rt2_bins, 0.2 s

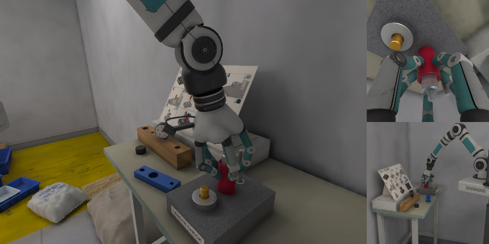R 658 -41 112, 27 -2 -96, 95 19 26, 36, tips 0 -25 146, 24 -8 147, 16 21 146, -16 21 146, -24 -8 147. Camera 470 -358 342, 26 91 -32, 96 -29 -2

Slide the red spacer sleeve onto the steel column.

0 128 128 128 128 128 128 194 128 120 131 138 126 132 134 135 131 122 136 131 118 126 132
